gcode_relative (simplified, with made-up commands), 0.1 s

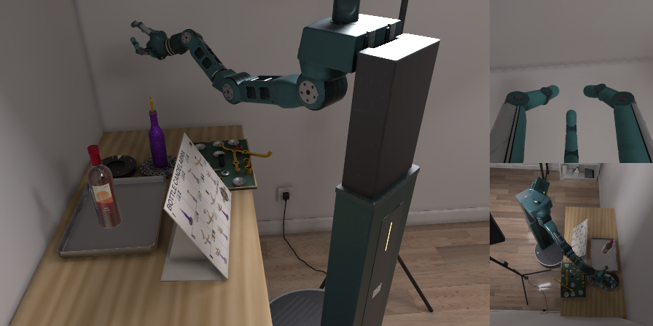R 880 53 530, 95 15 28, -16 -54 82, 46, tips 0 -32 153, 27 16 152, -27 16 152. Base. Camera -511 856 901, 61 -59 -52, -70 -71 -2

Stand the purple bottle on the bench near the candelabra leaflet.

G91 G1 X2.3 Y-5.5 Z-11.7 A5.9 B5.0 C-2.9 S46.2
